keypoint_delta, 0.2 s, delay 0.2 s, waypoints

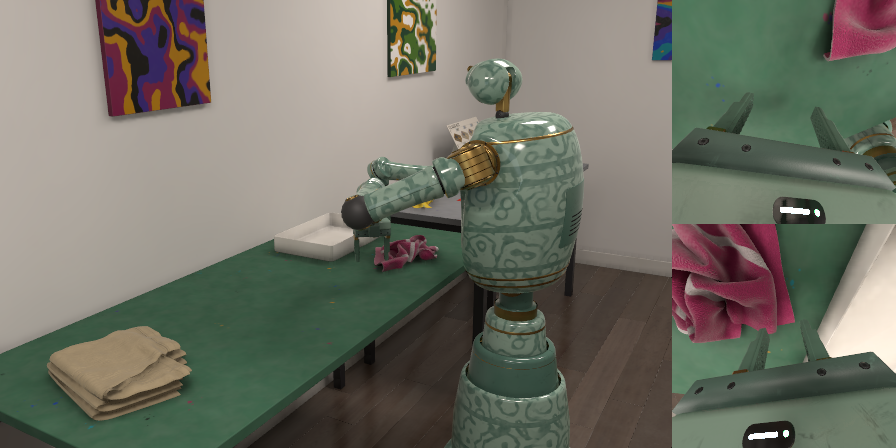R 140 674 2342, -1 100 0, -99 -1 10, 44. L 95 685 2038, -1 100 -1, 99 1 14, 81. Base. Camera 764, -1 27 96, 100 3 0

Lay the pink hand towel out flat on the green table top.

R499500502499500498499500499 L503501505498498498507500501 B500500500
